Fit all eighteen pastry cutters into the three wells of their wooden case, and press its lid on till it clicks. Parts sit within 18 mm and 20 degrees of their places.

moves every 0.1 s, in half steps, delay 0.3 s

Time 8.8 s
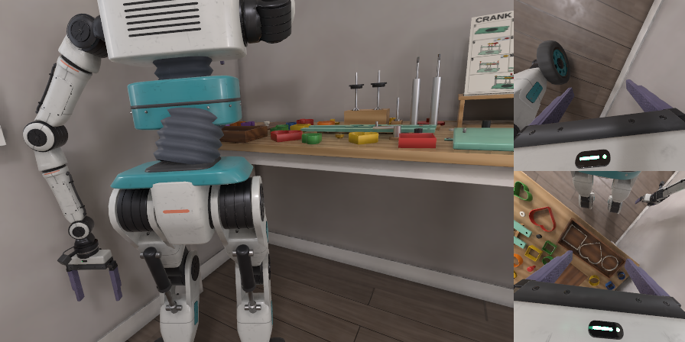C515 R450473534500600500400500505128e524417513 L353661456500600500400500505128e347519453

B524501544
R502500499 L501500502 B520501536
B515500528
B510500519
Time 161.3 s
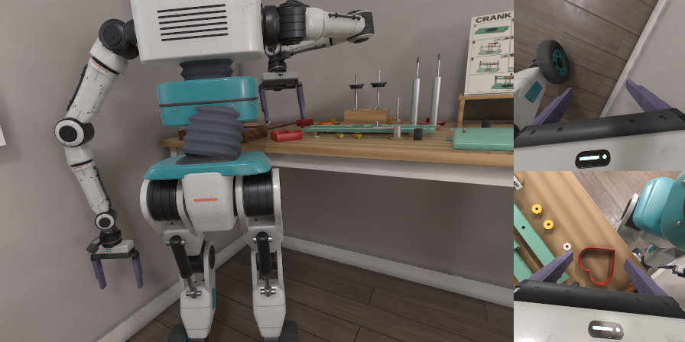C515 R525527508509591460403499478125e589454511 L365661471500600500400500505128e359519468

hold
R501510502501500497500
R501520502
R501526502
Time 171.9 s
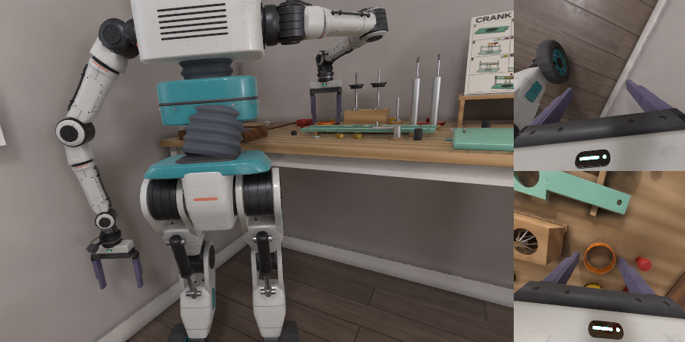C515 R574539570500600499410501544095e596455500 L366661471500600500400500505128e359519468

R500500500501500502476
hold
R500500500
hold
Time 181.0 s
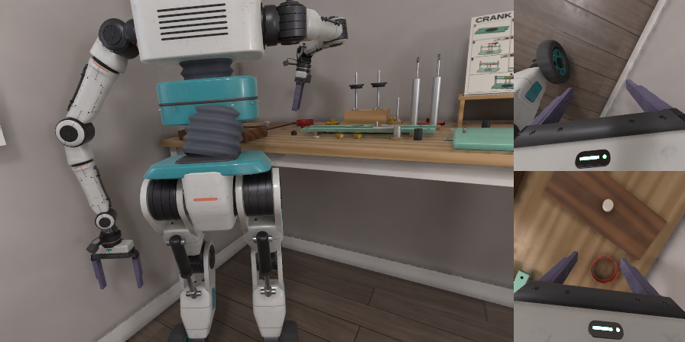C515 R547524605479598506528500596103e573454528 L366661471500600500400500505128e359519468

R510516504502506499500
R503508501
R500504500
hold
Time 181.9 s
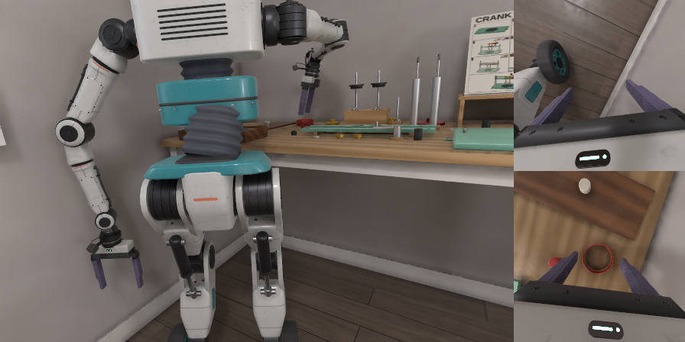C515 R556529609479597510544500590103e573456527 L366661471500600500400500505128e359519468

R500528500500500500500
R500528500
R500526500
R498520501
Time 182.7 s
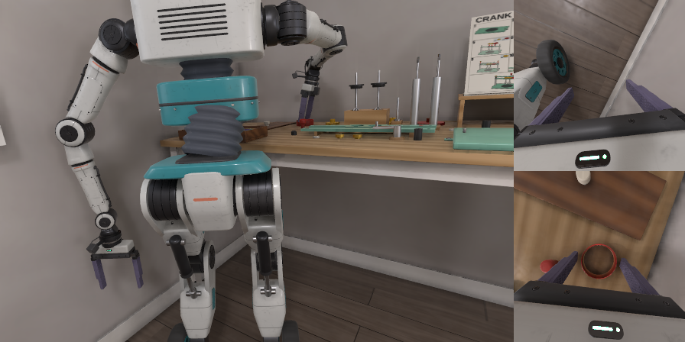C515 R555538609480597510544500590103e572460528 L366661471500600500400500505128e359519468

R500500500500500500477
hold
hold
hold
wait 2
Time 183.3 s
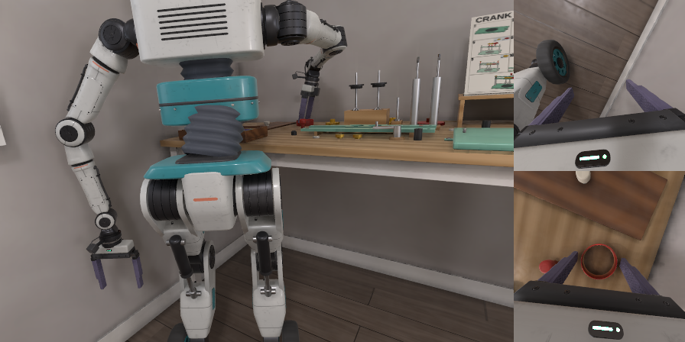C515 R555539609480597510544500590103e572460528 L366661471500600500400500505128e359519468

hold
hold
R500482500
R499460498500500500497
R489436494
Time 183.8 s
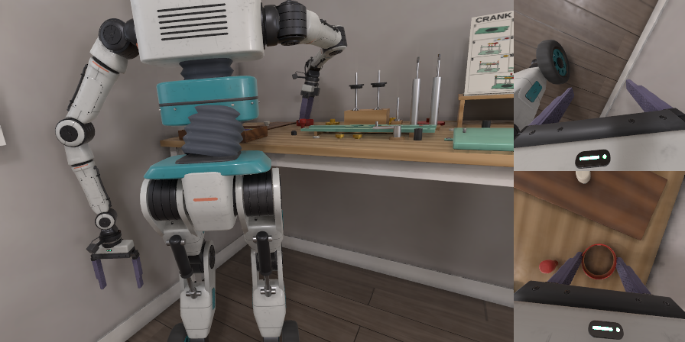C515 R555539609480597510544500590083e572460528 L366661471500600500400500505128e359519468

R472426490500502500500
R444432480
R418450472500502500500
R407470465
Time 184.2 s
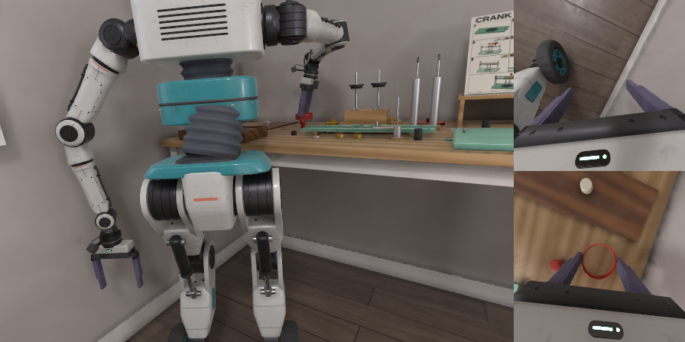C515 R553529608480597510544500590083e573456527 L366661471500600500400500505128e359519468

R403486465498504501500
R398494465
R398498465499502503500e485484511
R400500464501502502500
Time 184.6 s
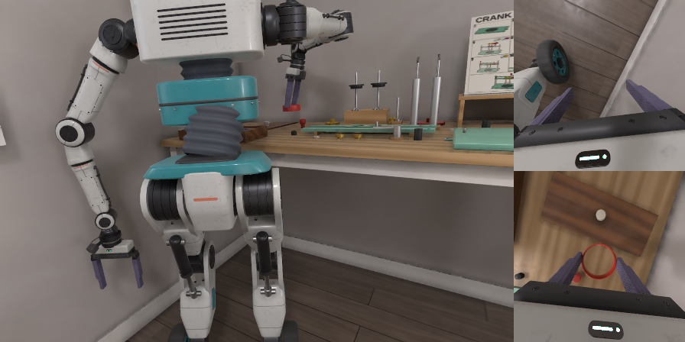C515 R536519601481598511546499589083e576450524 L366661471500600500400500505128e359519468

R399500462500504500500
R399500462
R398498465499502503500
R398500465499502503500
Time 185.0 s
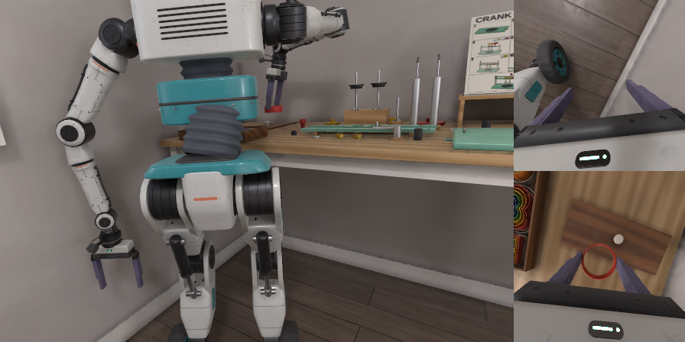C515 R513519593481597511548499588083e573446526 L366661471500600500400500505128e359519468

R400500464500504500500
R400500464e444484526
R400500464500502500500e437486527
R397500463499502503500e434488524
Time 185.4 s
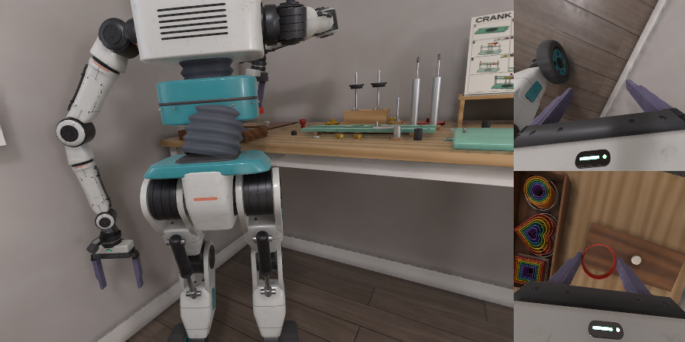C515 R491519585481597511550500586083e565445532 L366661471500600500400500505128e359519468

R397498463499502503500e431492523
R400500464500504500500e426496520
R400500464e420494516
R401504466501502502500
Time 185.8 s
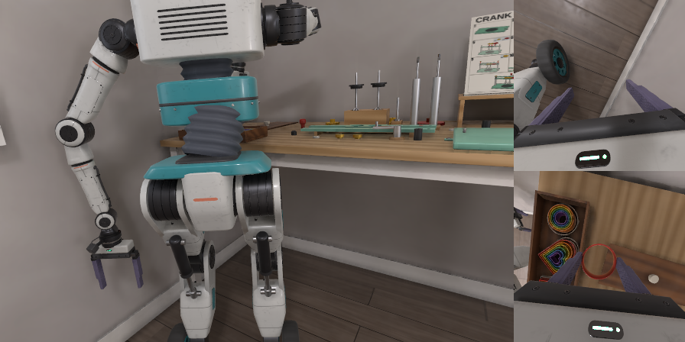C515 R472519578481598512552500585083e551442538 L366661471500600500400500505128e359519468

R405506466501502502500
R418512470500504500500
R433518476
R457524486
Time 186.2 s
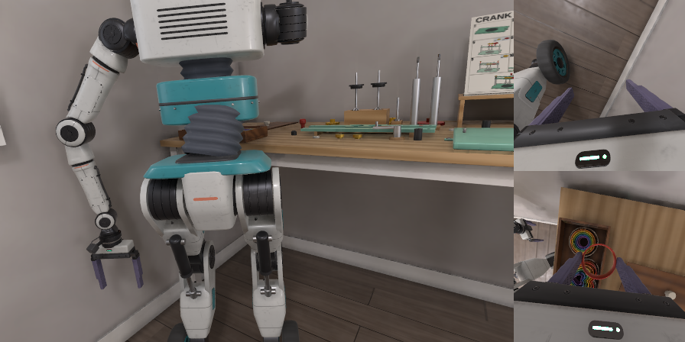C515 R447519569482598512554500584083e533441541 L366662471500600500400500505128e360519468

R477524492501500502500
R490516498
R498510501
hold
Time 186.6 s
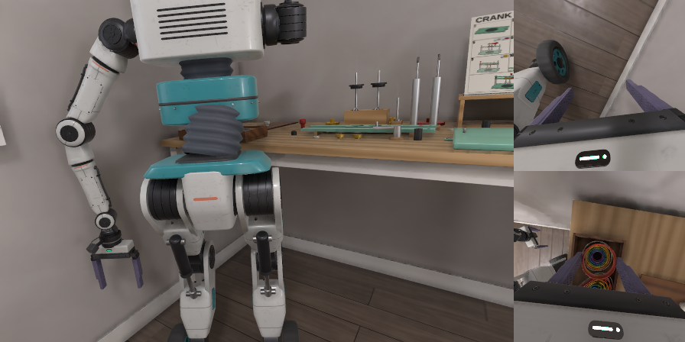C515 R434524565482598512556500583083e519443542 L366662471500600500400500505128e359519468

hold
hold
R500512500
R500524500499500503500
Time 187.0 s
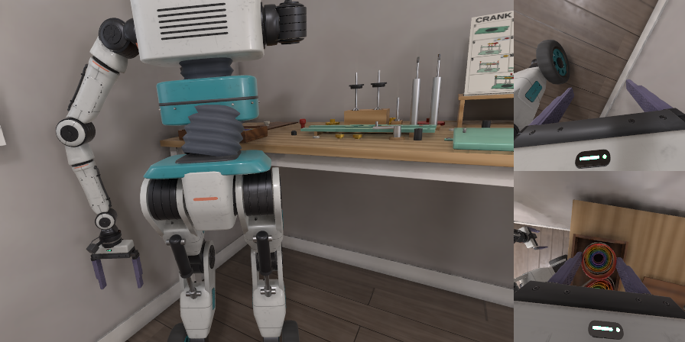C515 R434526565482598513556500583083e518444542 L366661471500600500400500505128e359519468

R499526498
R500520500
R500516500
R500518500
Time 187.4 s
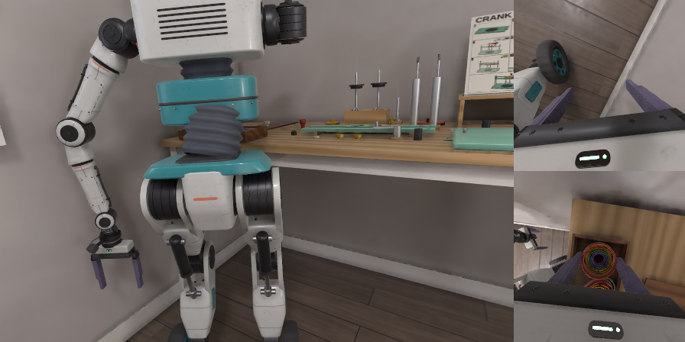C515 R434529565481597512556501583083e518446542 L366661471500600500400500505128e360519468

R500520500
R500520500
R500516500
R500512500
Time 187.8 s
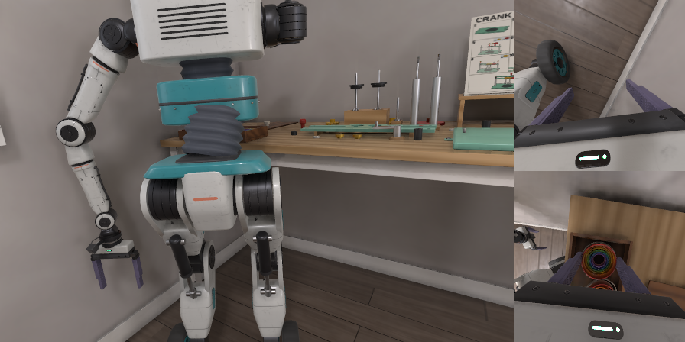C515 R434533565481597512556501583083e518448542 L366661471500600500400500505128e360519468

R500508500
hold
hold
R500500500500500500511
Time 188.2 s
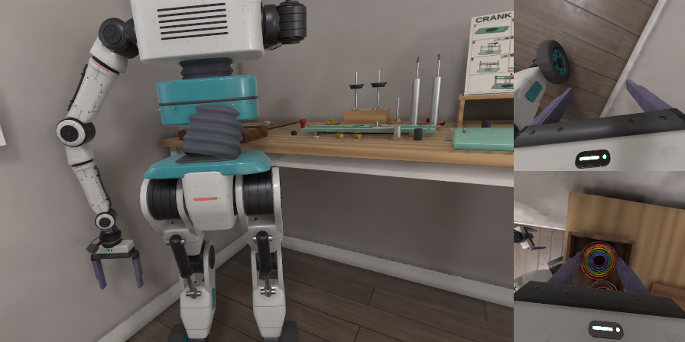C515 R434536565481597512556501583083e518450543 L366661471500600500400500505128e360519468

hold
hold
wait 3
R500496500
R500482500
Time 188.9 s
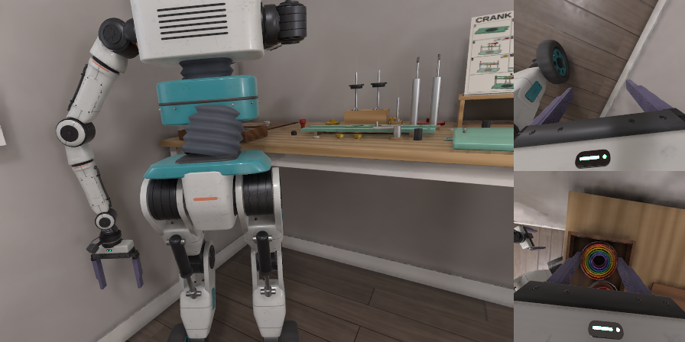C515 R434537565481597512556501583094e518450543 L366661471500600500400500505128e360519468

R503466501500500500497
R515450511
R534444523500502500500
R557458537
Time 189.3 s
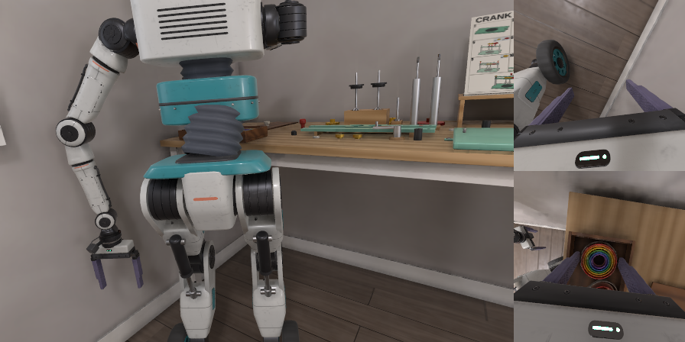C515 R434535565481597512556501583094e518449543 L366661471500600500400500505128e360519468

R575476549499502498497
R582490554499504498500
R582496556500504500497
R584500556
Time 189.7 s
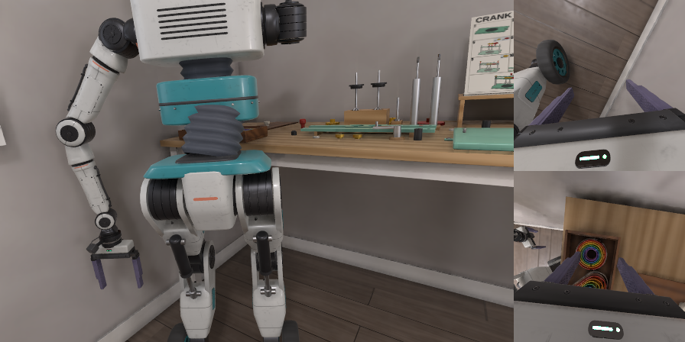C515 R441525570481597513556500583091e525444542 L366662471500600500400500505128e360519468

R584502556499504498497
R584502556e544502490
R584500556500502500497e542504491
R585498557502504499500e539506490
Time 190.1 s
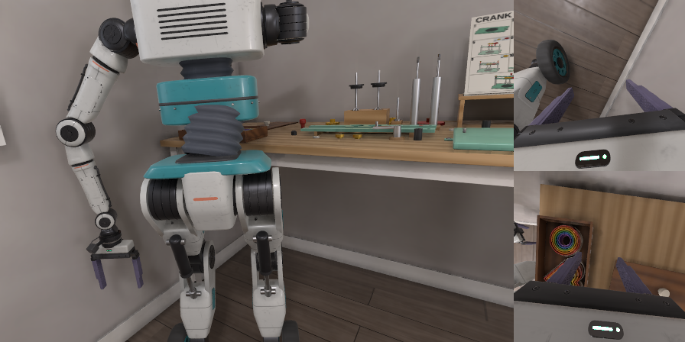C515 R457523580481597513558501581085e539445541 L366662471500600500400500505128e360519468

R584502556502504499497e533506490
R582502556e526510494
R582500556500504500497
R582502554
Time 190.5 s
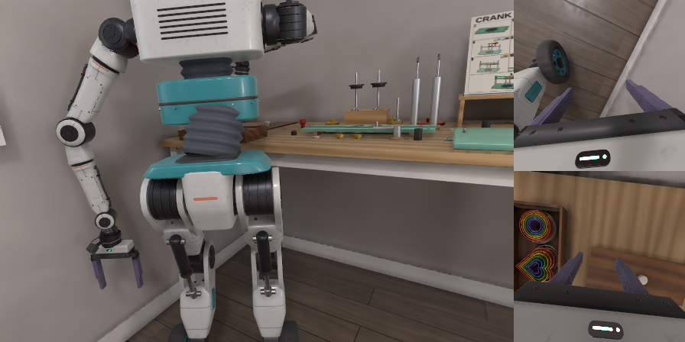C515 R475523593481597513560501580079e548446539 L366661471500600500400500505128e360519468

R578506552501504497497
R566512544
R552516536502502499497
R534520525
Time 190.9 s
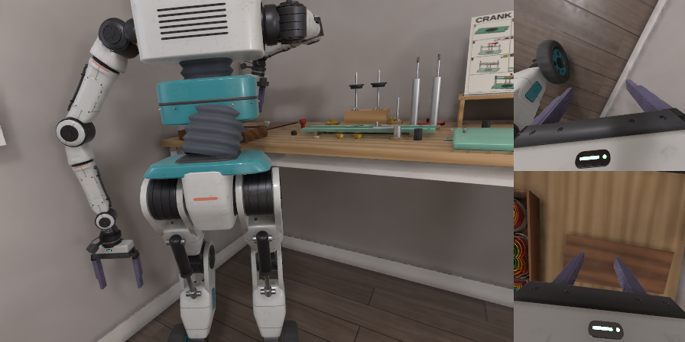C515 R494523605482597514562501578073e553449538 L366661471500600500400500505128e360519468

R519520514500502500497
R506516504
R501508502502500499497
hold
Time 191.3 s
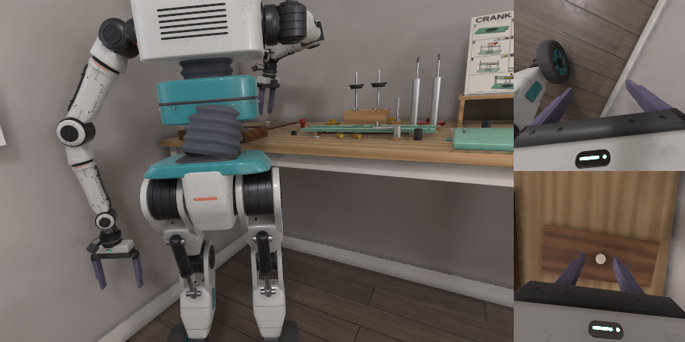C515 R508527614482597514563500577067e553453538 L366661471500600500400500505128e360519468

R502500499500500500497
hold
R500500500500500500497
hold
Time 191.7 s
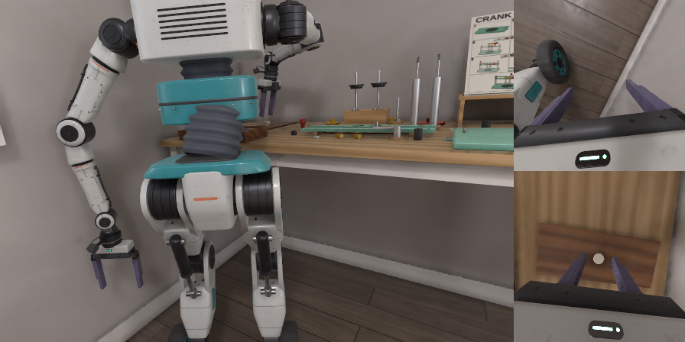C515 R509529615482597515563500577061e553454538 L366661471500600500400500505128e360519468

R500500500499500498497
hold
R498504501500500500496
R498516501
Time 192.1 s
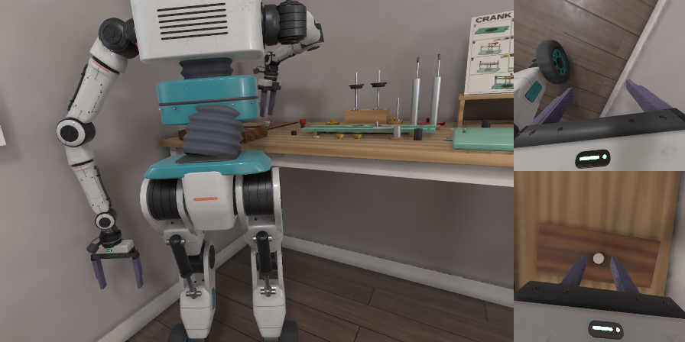C515 R509529615482597514563500577055e553454538 L366661471500600500400500505128e360519468

R498528501
R500534500
R500532500
R500528500
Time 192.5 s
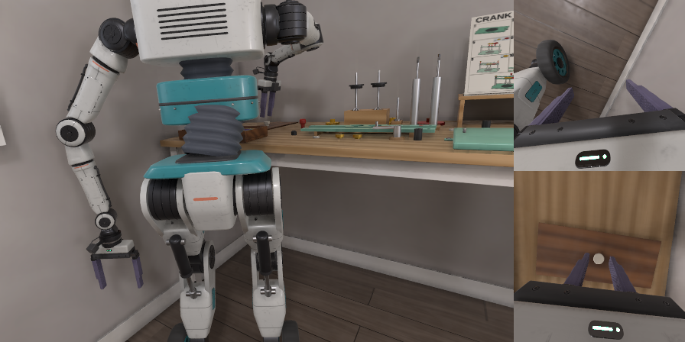C515 R509531615483597514563500577048e553455538 L366661471500600500400500505128e360519468

R500524500
R500518500
R500512500
hold
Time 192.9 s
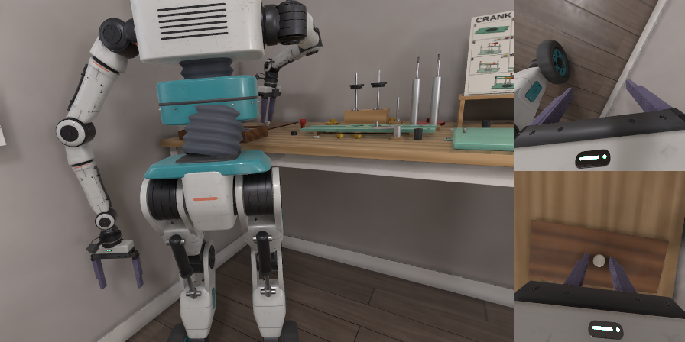C515 R508537615483597514563500577048e552458539 L366661471500600500400500505128e360519468

R500502500
R500500500500498500474
hold
hold
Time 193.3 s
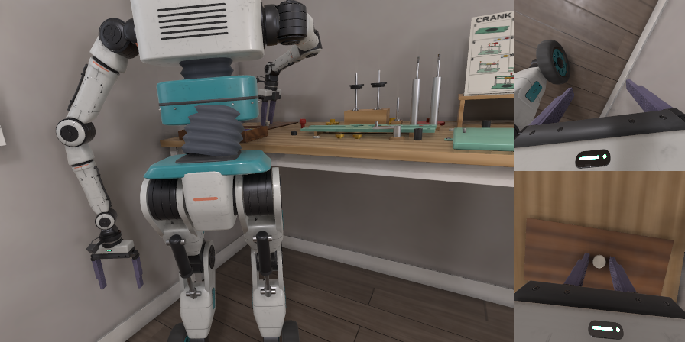C515 R508540615483597514563500577048e552460539 L366661471500600500400500505128e360519468

R500502500
hold
hold
hold
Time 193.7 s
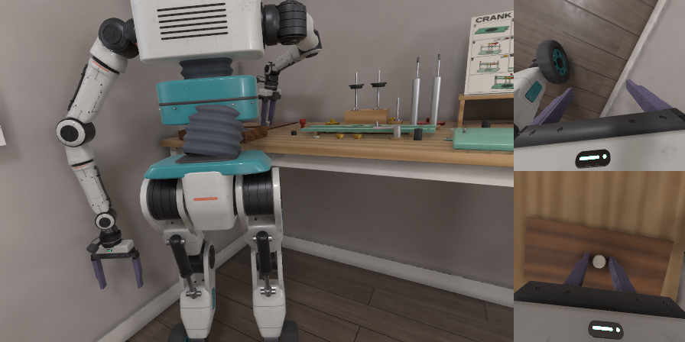C515 R509540615483597514563500578042e551460539 L366661471500600500400500505128e360519468

hold
R500482500500502500490
R499462498500498500500
R489434489500486500500
R481420475500474500500
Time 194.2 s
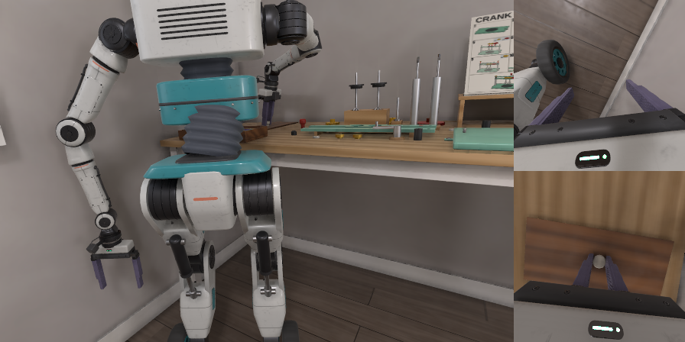C515 R509540615483598514563500578029e551460539 L366662471500600500400500505128e360519468

R463426453500460500500
R447446431500450500500
R439468417500444500500
R437482412498442501500
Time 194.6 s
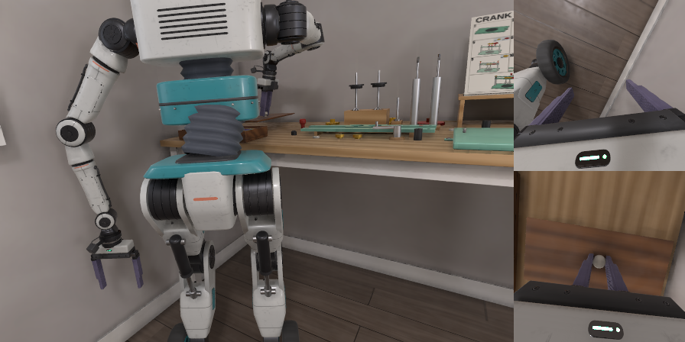C515 R505526611481597512551500586029e554454538 L366661471500600500400500505128e360519468

R434494411498442501500e503490497
R434498411498440501500
R434498411498440501500
R434498411498442501500
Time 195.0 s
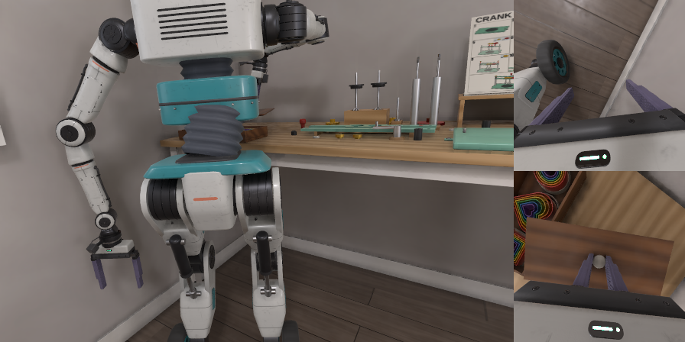C515 R492520593478598503511499599029e558449536 L366661471500600500400500505128e360519468

R436500410498442501500
R437500412498442501500
R439500413498442501500
R441502416500444500500
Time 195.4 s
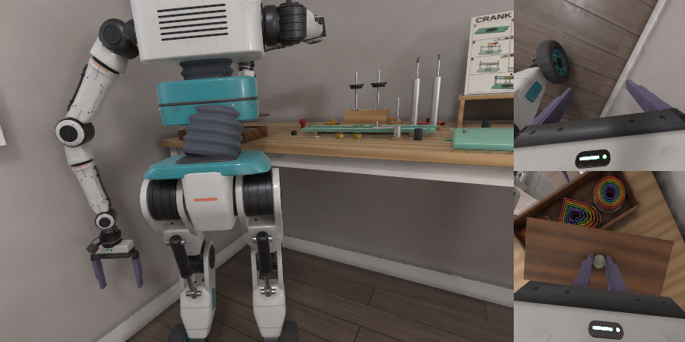C515 R478520573479598493466499594029e556449537 L366661471500600500400500505128e359519468

R449506426500452500500
R460512441498460501500e459500511
R472516460498472501500e473506507
R484518478500484500500e483512505
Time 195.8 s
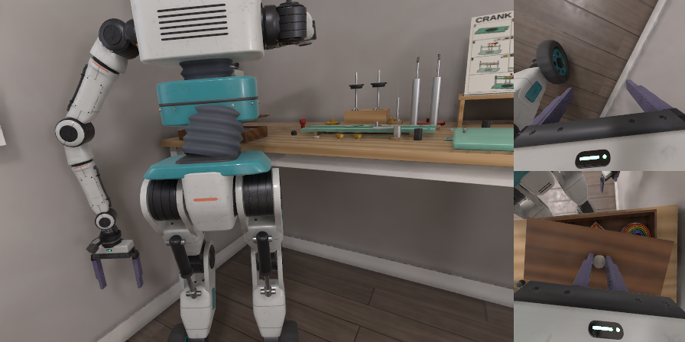C515 R465521554484598485429500571029e547449540 L366661471500600500400500505128e359519468

R493514490e490506502
R497508497500498500500
hold
R501498502
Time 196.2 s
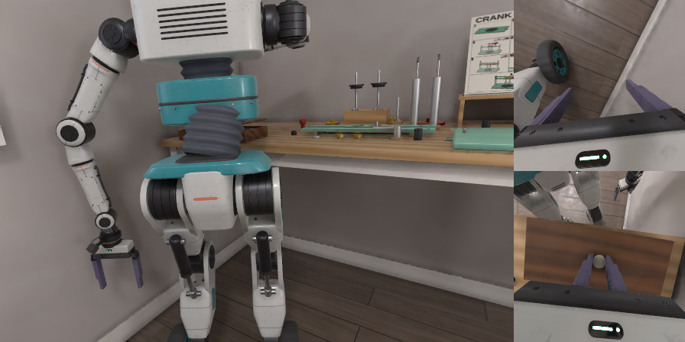C515 R459525547488597482417500556029e541451542 L366661471500600500400500505128e360519468

hold
hold
R500508500500498500500
R500516500500496500500
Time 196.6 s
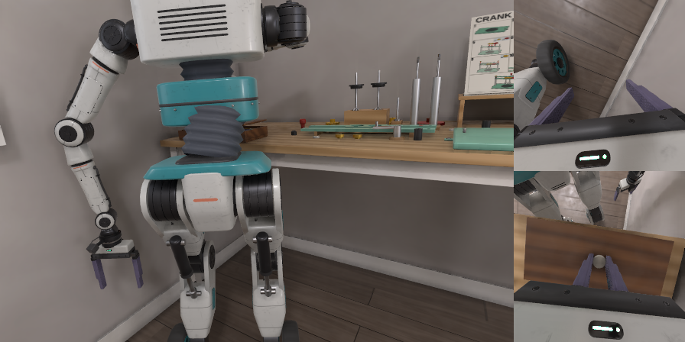C515 R459525547488598482417500556029e540451542 L366661471500600500400500505128e359519468

R500516500
R500512500
R500510500
R500506500
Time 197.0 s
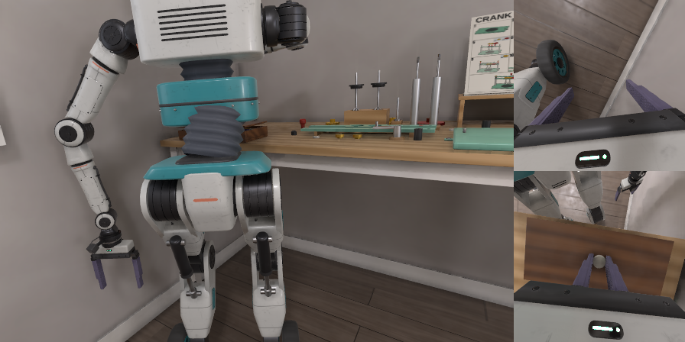C515 R459528547488597481416500554029e540452542 L366661471500600500400500505128e359519468

R500504500
R500504500
R500506500
R500510500
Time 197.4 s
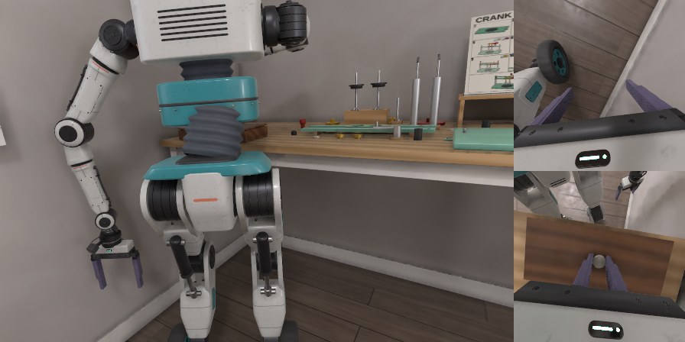C515 R459530547488598481416500554029e540454542 L366661471500600500400500505128e359519468

R502512499
R502518499
R502522499
R499524498
R499524498
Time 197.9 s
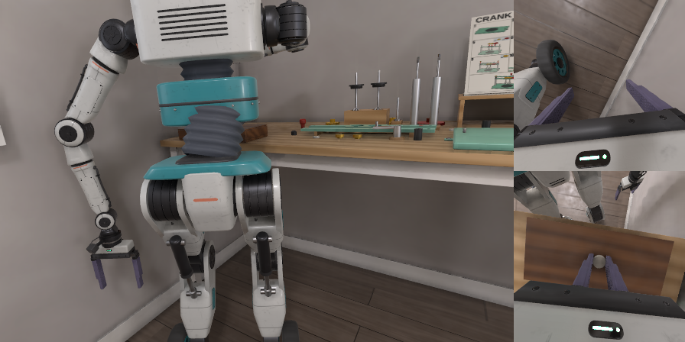C515 R459530547488597481416500554029e540454542 L366661471500600500400500505128e359519468

hold
hold
hold
R500510500
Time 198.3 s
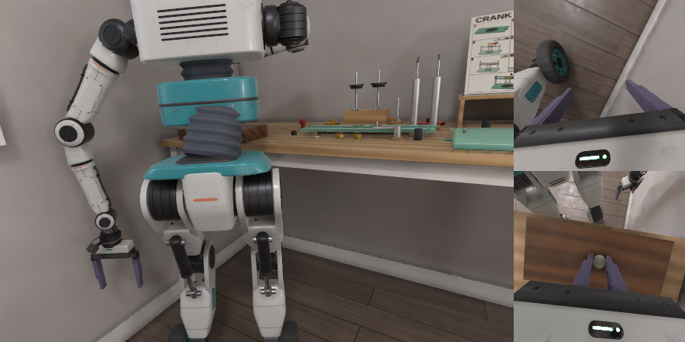C515 R459531546488598481416500554029e540454542 L366661471500600500400500505128e359519468

R501500502
R501494502
R501488502
hold
R500488500
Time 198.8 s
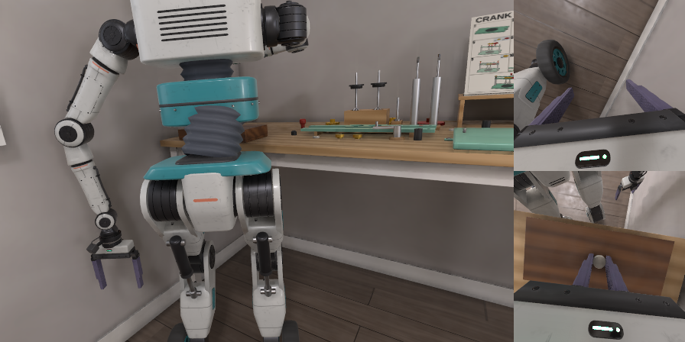C515 R459531546488597481416500554029e540454542 L366662471500600500400500505128e359519468

hold
hold
hold
R500496500
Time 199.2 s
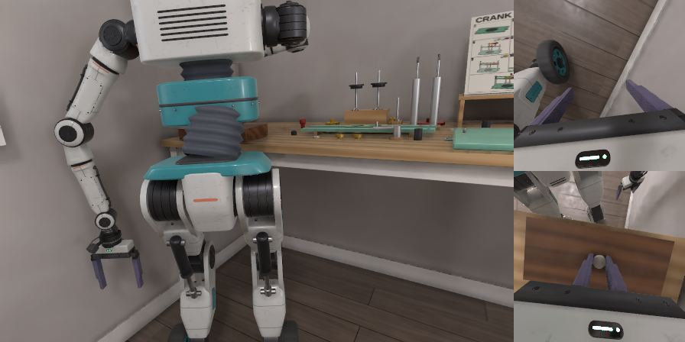C515 R459530547488598481416500554029e540454542 L366661471500600500400500505128e358519468

R500502500500500500521
R500502500
hold
hold
hold
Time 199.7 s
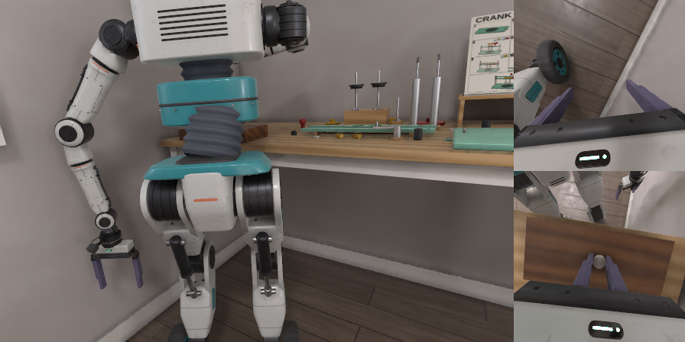C515 R459531547488598481416500554029e540454542 L366661471500600500400500505128e359519468

hold
R502500499
R500484500
R500462500
R501436497
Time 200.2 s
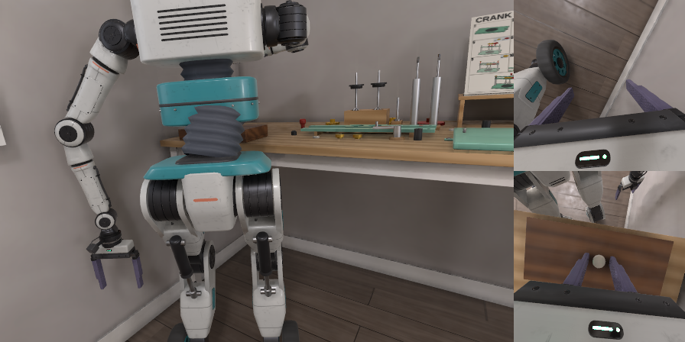C515 R459530547488598481416500554050e540454542 L366661471500600500400500505128e359519468

R503414497
R509402490
R517402478
R533420456498500501500e538454482
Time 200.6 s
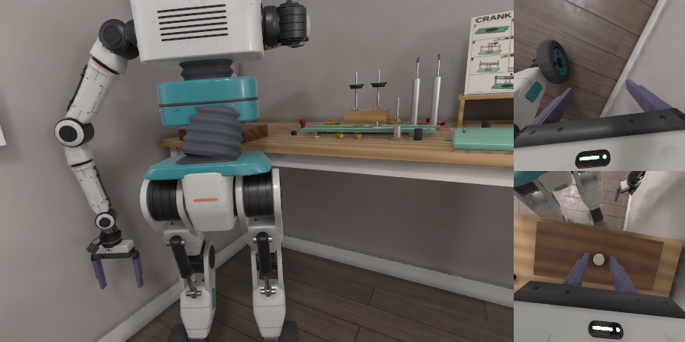C515 R459520546488598482416500554050e540450542 L366661471500600500400500505128e359519468

R547444441
R551472437
R547492441
R535500455
